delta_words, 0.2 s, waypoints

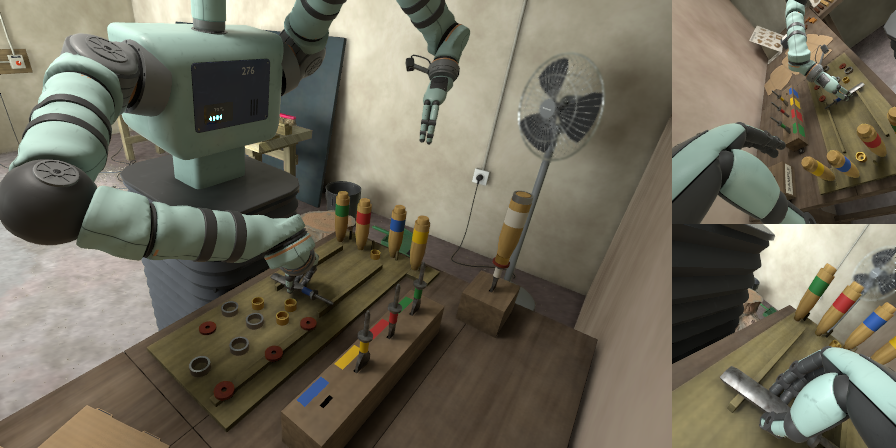R -56 471 601, -22 97 14, 56 1 83, 16, tips 13 23 105, 20 53 106, 6 52 105. L 209 213 817, 0 100 0, 25 0 97, 81, tips 13 10 103, 20 -89 104, 5 -89 105. Base. Camera 491, 2 48 88, 100 -5 0

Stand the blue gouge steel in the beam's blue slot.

R up 6 close 15t500501500i500498499m500496500 L right 0t500500500i500500500m500500500 B500500500
